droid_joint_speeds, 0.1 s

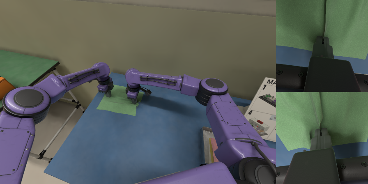R joints 82 26 87 84 -66 -99 27, 538 -81 14, 0 0 -100, 88 -47 0, 2. L joints 99 5 52 52 -35 -81 -58, 625 77 14, -1 0 -100, -88 48 1, 2. Torso joints 742. Base. Head -12 50. Camera 126 -16 604, 63 -13 -77, -21 -98 0

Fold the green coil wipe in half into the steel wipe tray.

[0.04, -0.02, 0.10, -0.01, 0.10, -0.16, 0.07, 1.00, 0.07, -0.01, 0.03, -0.05, 0.09, -0.13, 0.01, 0.99, 0.003, 0.000, 0.000, 0.00, 0.00, 0.00]
